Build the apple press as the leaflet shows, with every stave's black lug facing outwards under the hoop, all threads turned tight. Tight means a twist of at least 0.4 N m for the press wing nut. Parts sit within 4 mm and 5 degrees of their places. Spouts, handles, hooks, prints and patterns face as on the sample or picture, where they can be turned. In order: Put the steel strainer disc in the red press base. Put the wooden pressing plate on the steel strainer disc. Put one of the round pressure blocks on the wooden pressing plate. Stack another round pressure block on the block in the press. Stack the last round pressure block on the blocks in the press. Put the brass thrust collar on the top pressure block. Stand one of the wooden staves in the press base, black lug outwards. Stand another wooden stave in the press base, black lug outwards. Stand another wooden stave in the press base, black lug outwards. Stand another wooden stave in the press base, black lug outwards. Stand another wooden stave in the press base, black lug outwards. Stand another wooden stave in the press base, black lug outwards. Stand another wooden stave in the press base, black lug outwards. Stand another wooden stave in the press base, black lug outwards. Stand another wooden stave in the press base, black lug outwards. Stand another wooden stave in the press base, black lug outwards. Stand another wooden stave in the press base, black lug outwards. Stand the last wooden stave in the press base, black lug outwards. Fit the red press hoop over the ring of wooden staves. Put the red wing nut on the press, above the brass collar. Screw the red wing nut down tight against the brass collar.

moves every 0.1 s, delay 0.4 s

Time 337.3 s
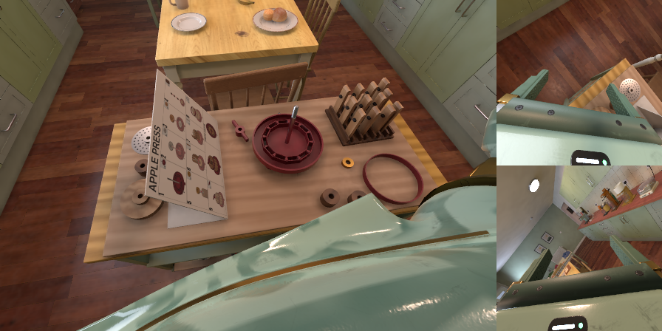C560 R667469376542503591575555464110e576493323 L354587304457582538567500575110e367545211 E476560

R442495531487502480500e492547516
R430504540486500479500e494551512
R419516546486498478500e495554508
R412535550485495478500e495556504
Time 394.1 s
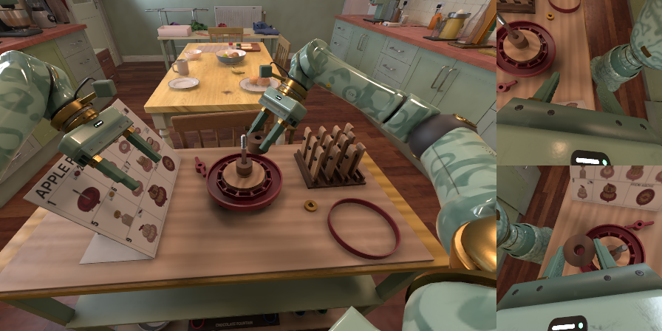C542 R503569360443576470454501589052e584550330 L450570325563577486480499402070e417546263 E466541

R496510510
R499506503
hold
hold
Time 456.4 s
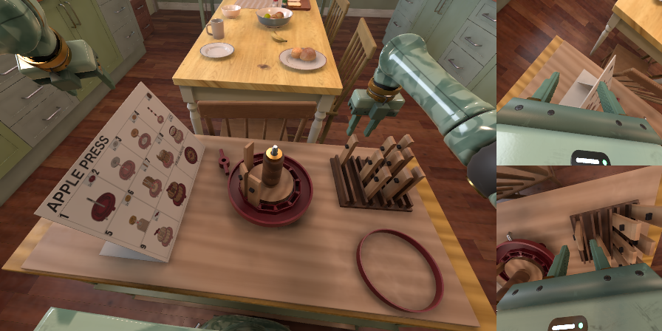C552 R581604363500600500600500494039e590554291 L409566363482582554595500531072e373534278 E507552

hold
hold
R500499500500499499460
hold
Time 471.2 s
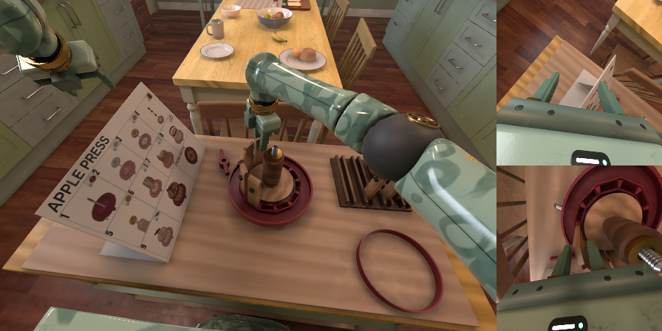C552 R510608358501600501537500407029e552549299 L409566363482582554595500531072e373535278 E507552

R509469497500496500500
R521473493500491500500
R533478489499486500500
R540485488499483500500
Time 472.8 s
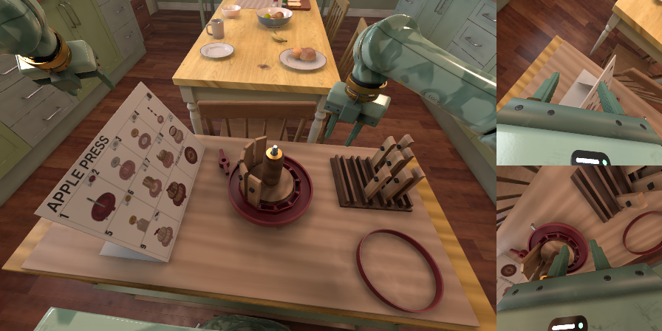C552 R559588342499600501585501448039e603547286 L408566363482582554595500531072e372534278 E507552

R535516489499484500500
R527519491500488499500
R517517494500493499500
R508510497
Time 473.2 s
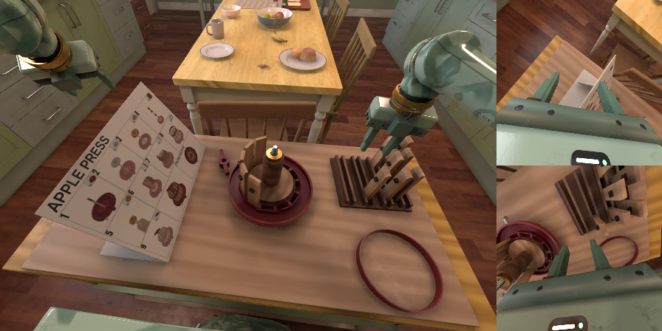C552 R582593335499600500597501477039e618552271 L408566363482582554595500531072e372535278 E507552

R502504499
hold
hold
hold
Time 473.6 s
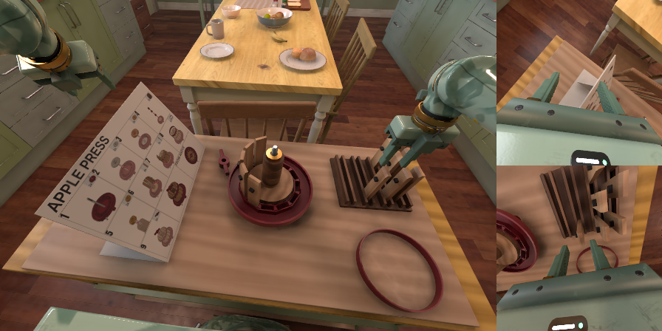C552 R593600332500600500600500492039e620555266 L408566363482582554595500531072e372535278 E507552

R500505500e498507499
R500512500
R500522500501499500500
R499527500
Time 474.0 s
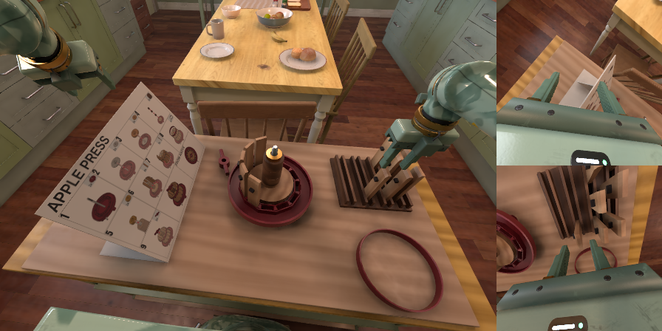C552 R593600332500600500600500492039e620555266 L408566363482582554595500531072e372534278 E507552

R499524500
R499516500500500499500
R500507499
R500502499
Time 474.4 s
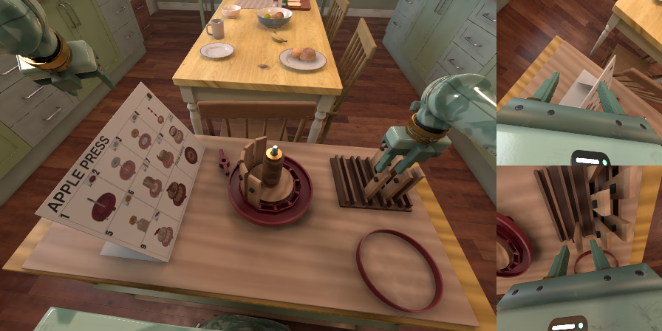C552 R593609332500600500600500493039e619561265 L409566363482582554595500531072e372535278 E507552

hold
R500499500500500500460
hold
hold
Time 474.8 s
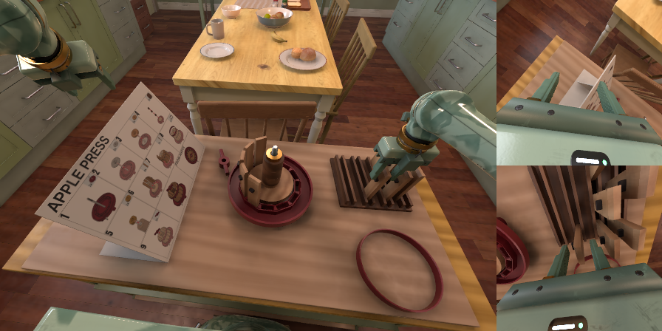C552 R592613332501600500600499493039e618563265 L409566363482582554595500531072e373534278 E507552

hold
R500499499
R500493499
R500485500
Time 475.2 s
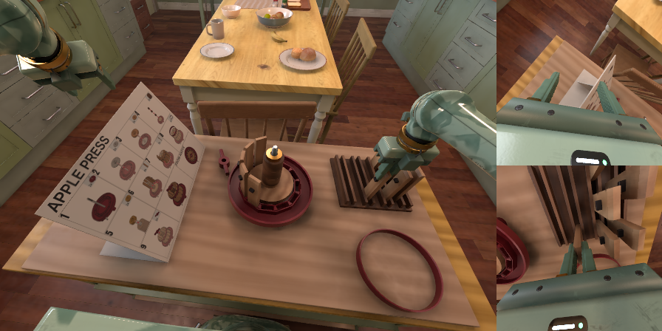C552 R592613332501600500600499493010e618563265 L409566363482582554595500531072e373534278 E507552

R500471500
R498459499500499500500
R489457497500493500500
R479462496500487500500
R473471495500483500500
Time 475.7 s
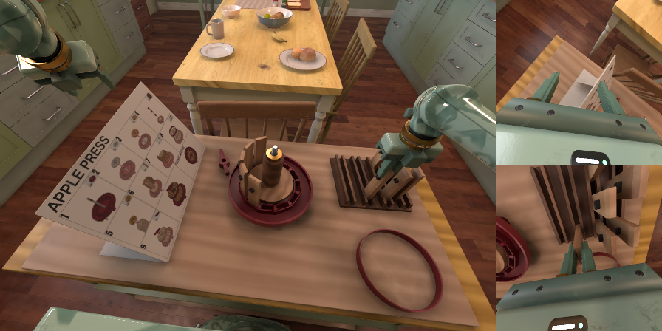C552 R592607332501600500600499493010e619560265 L408566363482582554595500531072e372534278 E507552

R471481494499482501500
R469486494500481501500
R467489493500481500500e490500513
R464492493500480500500
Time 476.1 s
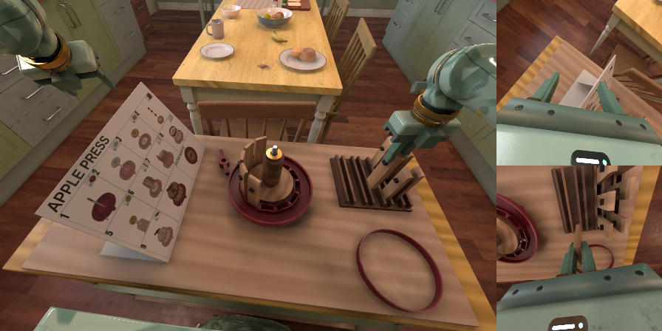C552 R586592331501600501600499505010e620553268 L409566363482582554595500531072e373535278 E507552

R463493493500480500500
R461494492500481501500
R460497491500481501500
R459499492500480500500e478504517
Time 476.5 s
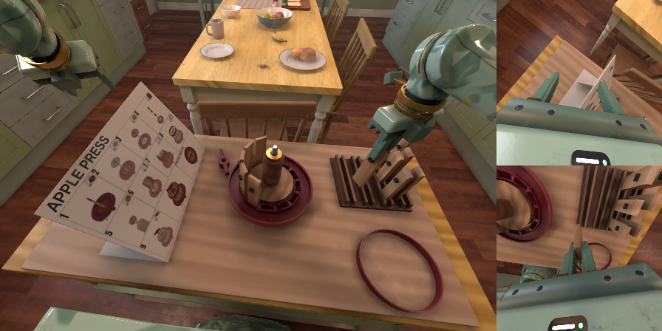C552 R571586328501600501593499537010e615550274 L408566363482582554595500531072e372534278 E507552

R459500492500480500500e476506517
R459502492499481501500e475507517
R460503492500481501500e474507516
R462504492500481500500e474508514
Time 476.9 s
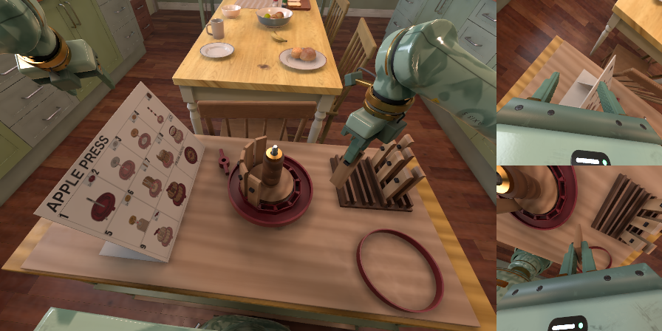C552 R556585325500600501581499559010e610550280 L408565363482582554595500531072e372534278 E507552

R463505492500481500500e474505512
R465508492500481500500e476503511
R467509493500480501500
R469511494500480501500
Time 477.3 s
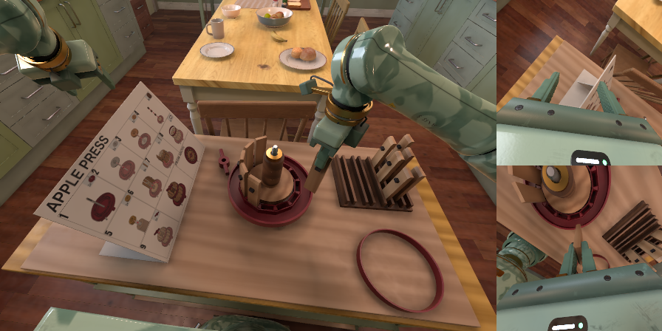C552 R537586322500600500558500582010e597553288 L408566363482582554595500531072e372534278 E507552

R472513494500482501500
R476516494500485500500
R482518496500489500500
R490513498501494500500
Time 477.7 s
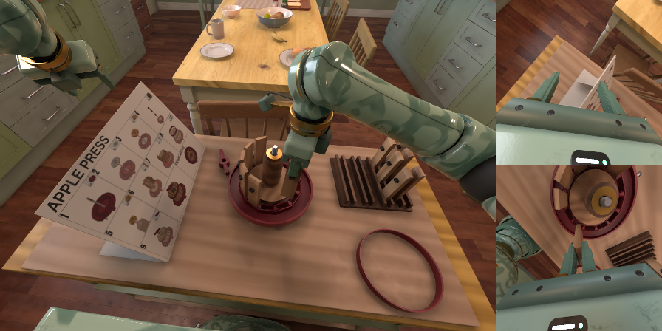C552 R523590319500600500532500595010e586556292 L408566363482582554595500531072e373534278 E507552

R497507499
hold
hold
hold
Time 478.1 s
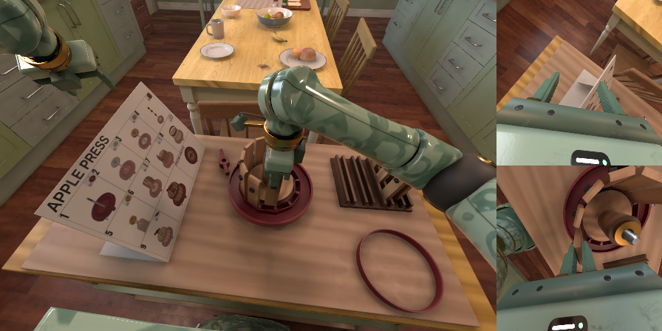C552 R515597318500600500515500599010e579563292 L409566363482582554595500531072e373534278 E507552

R499503500
R498508500
R498511499
R499512499e499505498
R499512499500499500500
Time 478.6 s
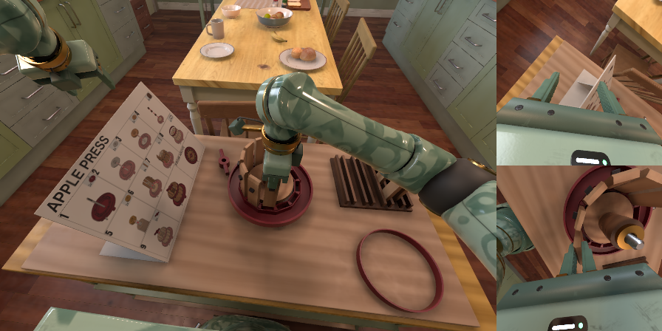C552 R515598318500600500515500599010e579564292 L409566363482582554595500531072e373534278 E507552

R500512500
R500511500
R500510499
R500506499
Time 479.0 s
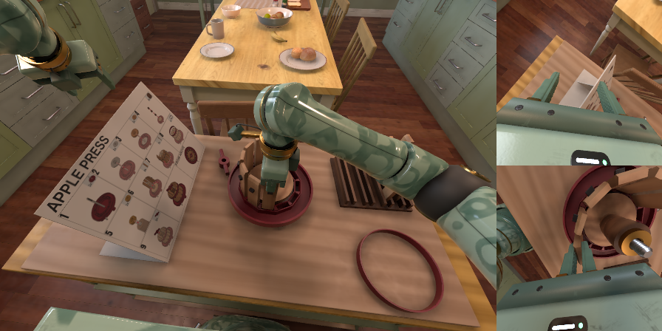C552 R514603318500600500515500599010e578567291 L408566363482582554595500531072e373534278 E507552

hold
hold
hold
R500502500500500500519
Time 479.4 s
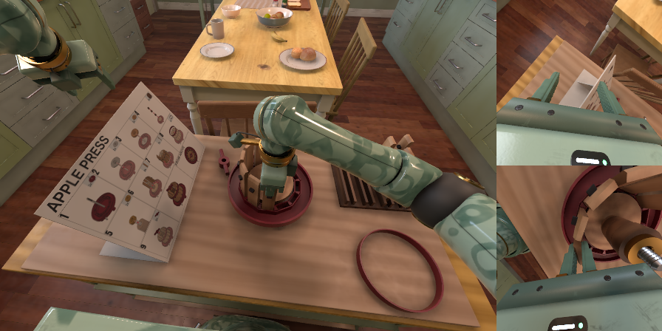C552 R514607318500600500514500599010e578570290 L408566363482582554595500531072e373534278 E507552

hold
hold
hold
R501495499
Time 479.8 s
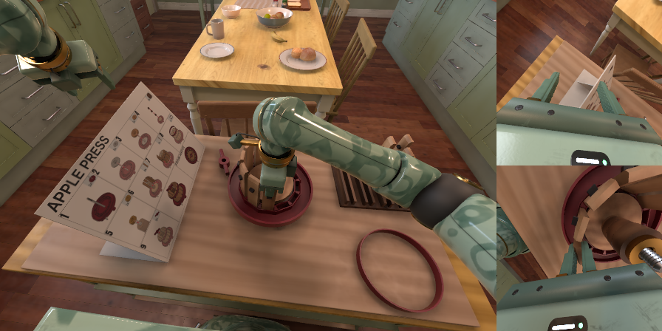C552 R514607318501600500514500599010e577570290 L408566363482582554595500531072e373534278 E507552

R501490499
R501481500500501500500
R501472500
R509469501500504500500e509475508
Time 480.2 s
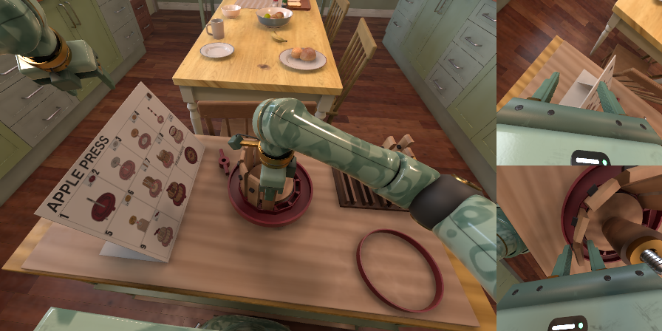C552 R514607318501600500514500599029e578570290 L409566363482582554595500531072e373534278 E507552

R521474502500510500500
R530481504500516500500
R534486504499519500500
R535490505499519500500
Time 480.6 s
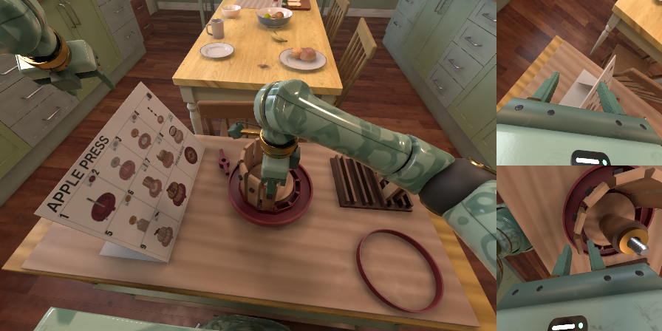C552 R515597318501600500517500599029e580561293 L409566363482582554595500531072e373534278 E507552

R537493505500519500500e529492488
R540494506500519500493e530494485
R543496506500519500500e530494483
R545496506500520499500e529494482
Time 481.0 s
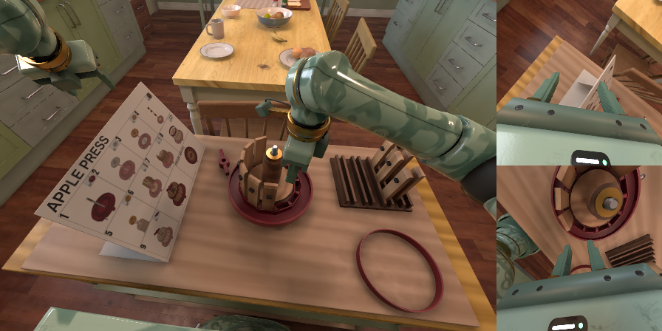C552 R529591320500600500541500591029e592553291 L408566363482582554595500531072e372534278 E507552

R546498506500519499500
R547499507500519500500
R548500507500519500500
R548501507500519500500
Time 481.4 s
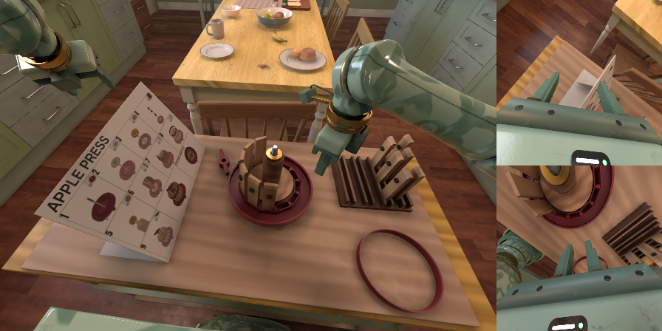C552 R545589322500600500563500578022e602552285 L408566363482582554595500531072e372534278 E507552

R547502506500519500500
R545503506500519500500e515501482
R545504506500520499500
R542506506500519499500
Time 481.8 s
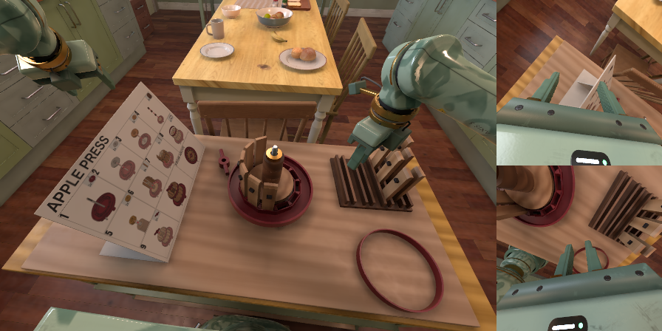C552 R567589325500600500584500554022e616549274 L408566363482582554595500531072e372534278 E507552

R539507505500519500500
R537509505500519500500
R535510505500519500500
R531513504500517499500
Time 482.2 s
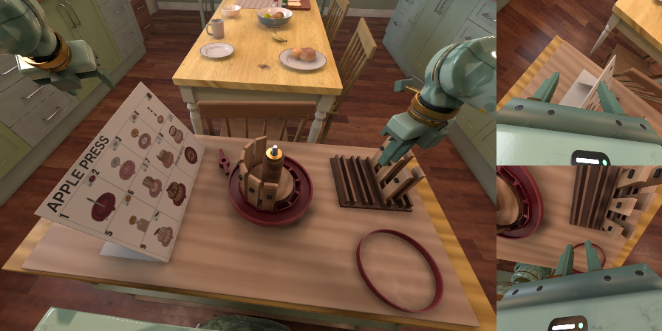C552 R584590327500600500595500531022e621549268 L408566363482582554595500531072e372534278 E507552

R526517503500514499500
R518516502501509500500
R508510501501504500500
R502504500
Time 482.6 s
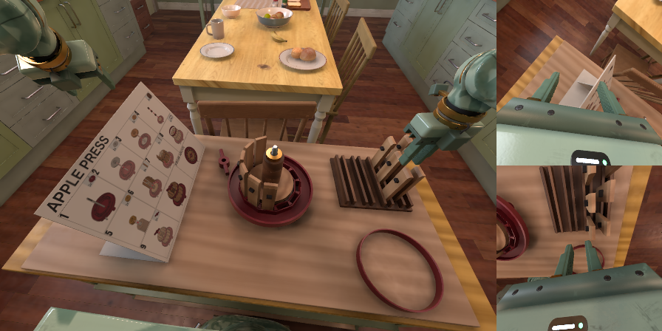C552 R601595330500600499600500500022e625550262 L408566363482582554595500531072e372534278 E507552

R499501500
hold
hold
hold
